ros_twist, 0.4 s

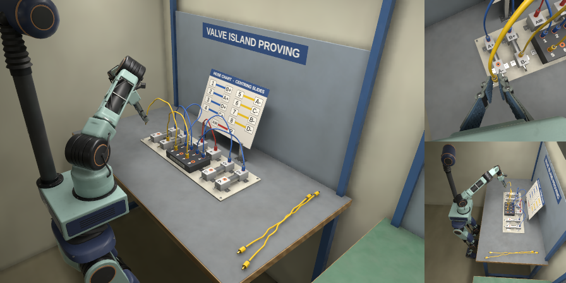R 490 484 154, 42 -5 -91, -11 -99 0, 16. Base. Camera -257 -981 899, 56 67 -48, 77 -63 2

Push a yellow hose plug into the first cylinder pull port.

twist: {linear: {x: 0.118, y: -0.051, z: -0.090}, angular: {x: -0.03, y: -0.41, z: 0.30}}
gripper: {position: 0.000}
cmd_vel: {linear: {x: 0.000, y: 0.000}, angular: {z: 0.000}}
